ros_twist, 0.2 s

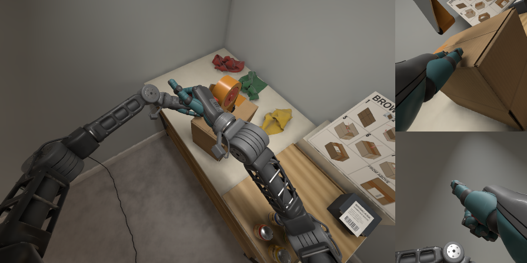R 485 121 1248, 15 88 -45, 75 20 63, 0, tips 66 95 79, 22 42 72, 5 40 70, -11 41 71. L 627 118 970, 8 -27 -96, -30 91 -29, 31, tips 55 -104 74, 27 -144 96, 7 -155 100, -17 -143 100. Base. Head 10 62. Camera 223 11 1598, 46 8 -88, 17 -98 0

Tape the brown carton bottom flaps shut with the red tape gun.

right_twist: {linear: {x: 0.160, y: -0.097, z: 0.065}, angular: {x: 0.17, y: 0.30, z: -0.04}}
right_gripper: {position: 0.000}
right_thumb: {thumb_x: 0.000, thumb_y: 0.000, thumb_z: 0.000}
right_index: {index_x: 0.000, index_y: 0.000, index_z: 0.000}
right_middle: {middle_x: 0.000, middle_y: 0.000, middle_z: 0.000}
right_ring: {ring_x: 0.000, ring_y: 0.000, ring_z: 0.000}
left_twist: {linear: {x: 0.003, y: 0.000, z: -0.045}, angular: {x: 0.00, y: 0.00, z: 0.00}}
left_gripper: {position: 0.030}
left_thumb: {thumb_x: 0.000, thumb_y: 0.000, thumb_z: 0.000}
left_index: {index_x: 0.000, index_y: 0.000, index_z: 0.000}
left_middle: {middle_x: -0.004, middle_y: -0.005, middle_z: -0.006}
left_ring: {ring_x: 0.000, ring_y: 0.000, ring_z: 0.000}
cmd_vel: {linear: {x: 0.000, y: 0.000}, angular: {z: 0.00}}
head: {pan: 0.00, tilt: 0.00}
